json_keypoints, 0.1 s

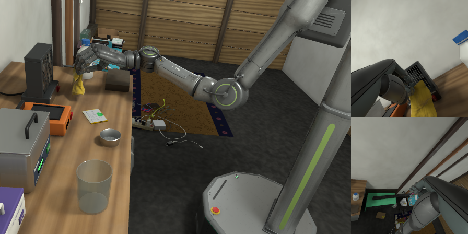R 674 -21 1724, 0 0 -100, 100 0 0, 114, tips 18 -13 147, 25 124 148, 5 125 149, -15 125 145, -33 123 122. L 729 521 914, 53 50 -68, -49 -47 -73, 0, tips 19 -52 145, 26 -66 149, 5 -63 147, -15 -60 144, -33 -63 130. Camera -11 1275 1365, 36 -79 -50, -85 -49 17
{"right": {"points": [674.1, -20.8, 1844.4, 606.8, -21.0, 1724.6, 741.0, -21.1, 1724.3], "thumb": [17.7, -12.7, 147.0], "index": [25.1, 124.1, 148.4], "middle": [4.7, 124.7, 149.1], "ring": [-14.9, 125.1, 144.7], "little": [-33.4, 123.0, 122.4]}, "left": {"points": [665.0, 460.6, 996.2, 723.7, 516.5, 907.2, 733.6, 525.9, 921.8], "thumb": [19.2, -52.1, 144.9], "index": [26.2, -65.9, 149.5], "middle": [5.5, -62.6, 147.3], "ring": [-15.1, -60.2, 144.4], "little": [-32.8, -62.6, 130.1]}}

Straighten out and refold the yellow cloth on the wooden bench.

{"right": {"points": [674.1, -21.3, 1844.5, 606.7, -21.4, 1724.7, 740.9, -21.6, 1724.4], "thumb": [17.7, -12.6, 147.0]}, "left": {"points": [660.4, 455.8, 966.0, 719.7, 513.4, 878.4, 729.3, 522.7, 893.3], "thumb": [21.1, -69.6, 137.2], "index": [23.6, -51.8, 144.0], "middle": [5.6, -58.8, 145.4]}}
